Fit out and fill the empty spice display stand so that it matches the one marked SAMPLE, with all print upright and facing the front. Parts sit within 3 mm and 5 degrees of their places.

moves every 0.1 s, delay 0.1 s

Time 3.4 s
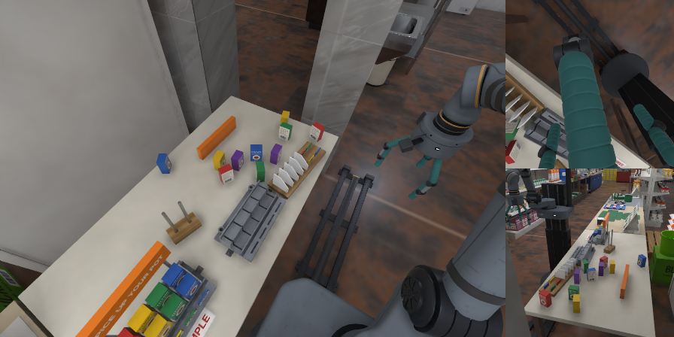C554 R611638338500600500584500446128e592548286

hold
B501500502
B504500508
B509500515
B513500523
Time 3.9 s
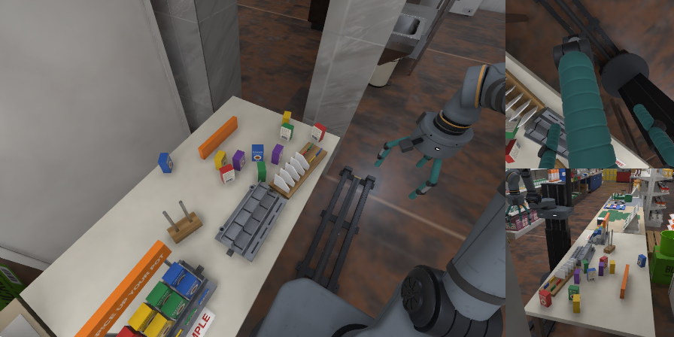C554 R611638339500600500584500446128e592548286

B518500531
B523499538
B527498545
B531498552
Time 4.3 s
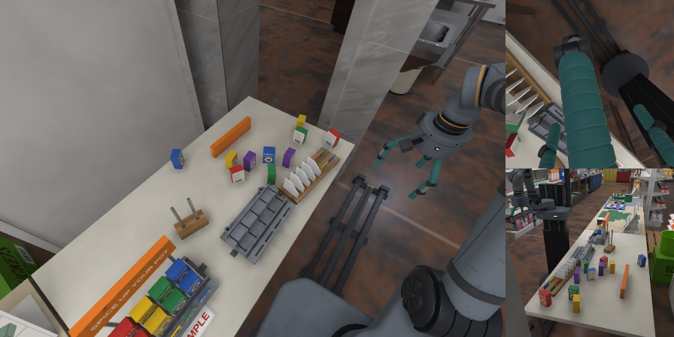C554 R611638339500600500584500446128e592548286

B536496558
B540493563
B544491568
B547488572
